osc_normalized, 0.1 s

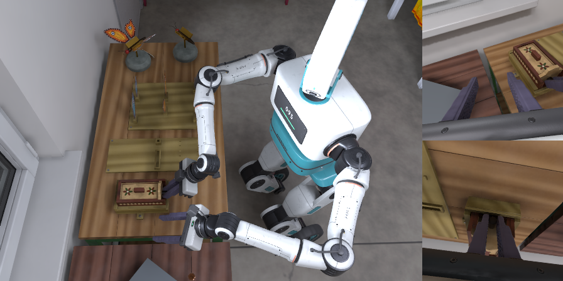R 606 2 59, 56 -20 -81, 33 94 0, 17. L 670 168 170, 67 -45 -59, -55 -83 0, 60. Base. Camera 683 591 1317, -21 -50 -84, -93 37 2

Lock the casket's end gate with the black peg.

[0.000, 0.000, 0.000, 0.000, 0.000, 0.000, 0.54, 0.000, 0.000, 0.000, 0.000, 0.000, 0.000, 0.06, 0.000, 0.000, 0.000]
